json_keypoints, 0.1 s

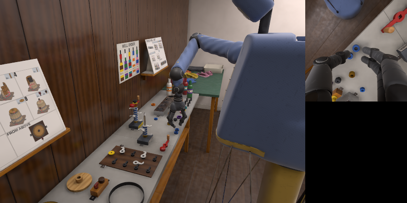R 503 -181 81, 1 2 -100, 63 78 2, 32, tips 0 -28 177, 15 26 178, -15 26 178. Base. Camera 11 971 736, 48 -80 -36, -86 -51 -1
{"arm": {"points": [501.7, -182.6, 200.5, 486.4, -200.9, 80.1, 519.0, -160.6, 81.0], "thumb": [0.0, -28.1, 176.6], "index": [15.2, 26.4, 177.9], "middle": [-15.2, 26.2, 178.1]}, "base": [0.0, 0.0, 0.000]}

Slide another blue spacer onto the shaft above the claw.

{"arm": {"points": [500.3, -185.2, 184.1, 484.7, -203.7, 63.7, 517.7, -163.7, 64.5], "thumb": [0.0, -27.9, 176.6], "index": [15.2, 26.3, 178.0], "middle": [-15.2, 26.3, 178.0]}, "base": [0.0, -0.1, -0.001]}
